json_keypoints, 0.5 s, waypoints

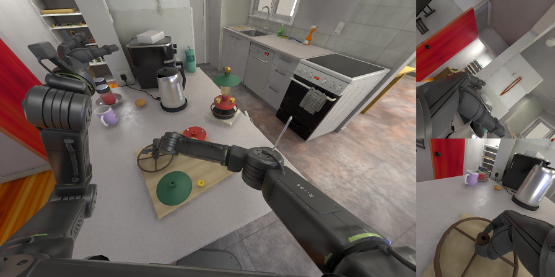R 499 266 972, -13 41 -90, 91 41 5, 13, tips 13 21 105, 13 57 106, 5 36 57, -8 34 51, -18 33 46. L 518 286 1395, 91 -37 17, -36 -93 -12, 81, tips 13 10 103, 18 -89 104, 3 -89 105, -11 -90 102, -24 -88 86. Base. Camera 141 0 1485, 67 4 -74, 6 -100 0
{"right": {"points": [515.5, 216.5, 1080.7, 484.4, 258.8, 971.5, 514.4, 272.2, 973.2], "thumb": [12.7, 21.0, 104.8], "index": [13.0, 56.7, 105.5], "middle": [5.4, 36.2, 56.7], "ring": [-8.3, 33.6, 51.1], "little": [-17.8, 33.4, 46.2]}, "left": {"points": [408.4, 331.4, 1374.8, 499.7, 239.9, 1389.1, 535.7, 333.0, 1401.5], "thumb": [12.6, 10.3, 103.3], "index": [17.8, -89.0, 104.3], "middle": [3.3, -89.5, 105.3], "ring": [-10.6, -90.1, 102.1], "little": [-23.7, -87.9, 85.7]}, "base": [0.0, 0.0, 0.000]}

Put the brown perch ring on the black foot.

{"right": {"points": [516.5, 198.7, 1188.9, 491.9, 244.4, 1080.3, 510.3, 252.1, 1081.2], "thumb": [13.3, 32.7, 101.4], "index": [14.1, 45.9, 102.3], "middle": [5.4, 37.6, 54.3], "ring": [-8.2, 35.5, 47.8], "little": [-17.7, 33.9, 44.2]}, "left": {"points": [408.3, 331.3, 1375.0, 499.6, 239.8, 1389.2, 535.6, 332.9, 1401.6]}, "base": [-0.1, -0.2, 0.000]}
